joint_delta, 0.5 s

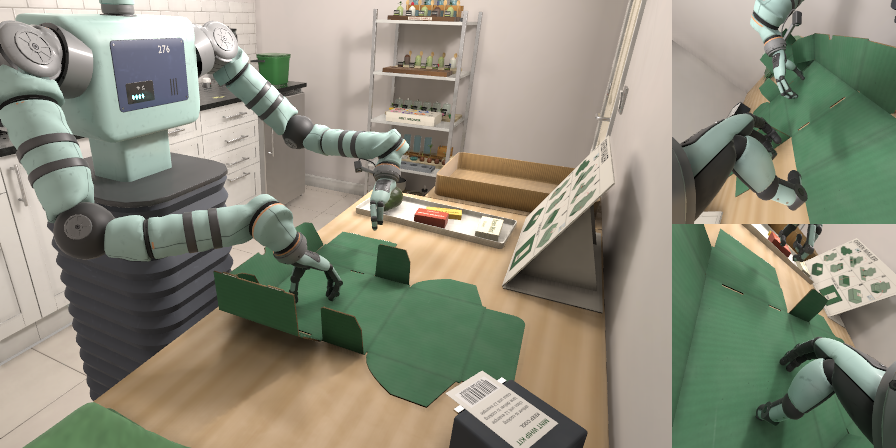R joints 32 17 -40 82 54 -70 15, 468 -36 17, -2 -4 -100, 67 74 -4, 59, tips 13 3 104, 18 74 105, 4 75 105. L joints 29 31 -14 74 101 -90 -38, 495 216 71, 4 -11 -99, -28 95 -12, 28, tips 13 -11 90, 13 -67 92, 5 -36 63. Torso joints 380. Base. Camera 855 -722 528, -40 82 -41, 89 45 2

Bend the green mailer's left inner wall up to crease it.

R506494496479506498495508t500500500i500502500m500514501 L454531512476572442394501t500500500i500501500m501500500 B500500500
